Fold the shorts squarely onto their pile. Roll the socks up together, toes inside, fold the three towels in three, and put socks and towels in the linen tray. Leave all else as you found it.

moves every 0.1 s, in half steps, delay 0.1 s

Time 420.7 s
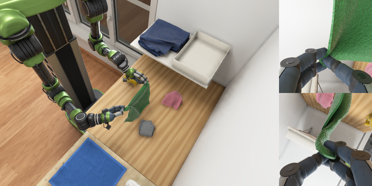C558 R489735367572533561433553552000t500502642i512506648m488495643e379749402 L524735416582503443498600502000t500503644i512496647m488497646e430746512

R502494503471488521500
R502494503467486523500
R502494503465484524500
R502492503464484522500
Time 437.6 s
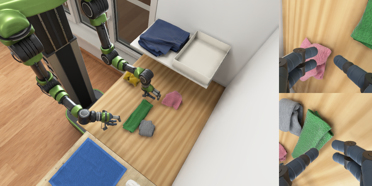C558 R479787367560579509422561488021t500480646i512518646m488519646e365748415 L548786415561574473432567530026t500522645i512479646m488479647e461747479

B508500500
B509500500
B509500500
B509500500
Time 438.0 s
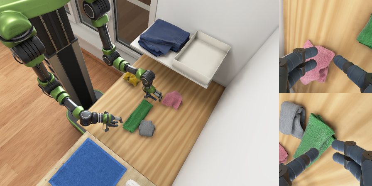C558 R481787365560579509422561488021t500480646i512518646m488519646e368748413 L551786413561574473432567530026t500522645i512479646m488479647e464747477

B510500500
B511500500
B510500500
B509500500
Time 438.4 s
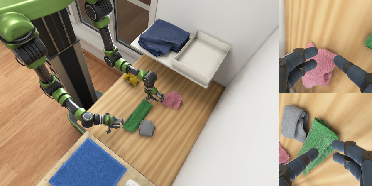C558 R485787362560579509422561488021t500480646i512518646m488519646e372748410 L554786410561574473432567530026t500522645i512479646m488479647e467747474

B509500500
B508500500
B507500500
B506500500
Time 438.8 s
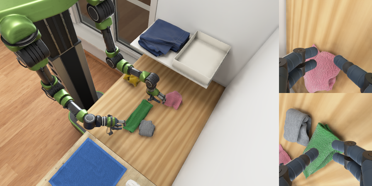C558 R488787359560579509422561488021t500480646i512518646m488519646e374748408 L557786408561574473432567530026t500522645i512479646m488479647e470747472

B505500500
B504500500
hold
hold
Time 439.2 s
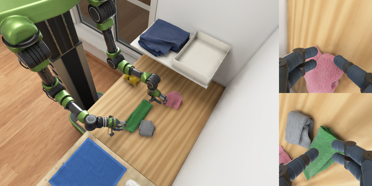C558 R489787358560579509422561488021t500480646i512518646m488519646e376748407 L559786407561574473432567530026t500522645i512479646m488479647e471747471

hold
hold
hold
hold
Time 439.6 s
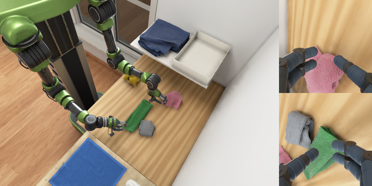C558 R489787358560579509422561488021t500480646i512518646m488519646e375748407 L559786407561574473432567530026t500522645i512479646m488479647e471747471

hold
hold
hold
hold
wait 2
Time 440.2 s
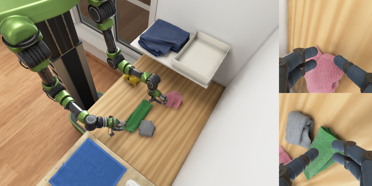C558 R489787358560579509422561488021t500480646i512518646m488519646e376748407 L559786407561574473432567530026t500522645i512479646m488479647e471747471

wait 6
L503496498504506500500t500499500i500501500m500501500
L510494497509514500500t500497499i500502499m500503499
L517490493515526498500t500499500i500500501m500501500
L524488489520534498500i500501500
L528486489522540499500
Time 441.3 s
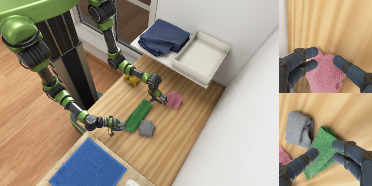C558 R489787358560579509422561488021t500480646i512518646m488519646e376748407 L561785406559576471436565540023t500520645i512480647m488480646e474746468

L528486489525542500500
L527488492525542500500
L527490492524542498500
L528490493524542498500
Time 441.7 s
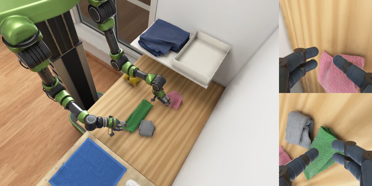C558 R489787358560579509422561488021t500480646i512518646m488519646e376748407 L566783404552580469449558563024t500521645i512480646m488480647e481744463

L528492493524542498500
L527492494525540500500
L528494496525540500500
L526494497525542500500
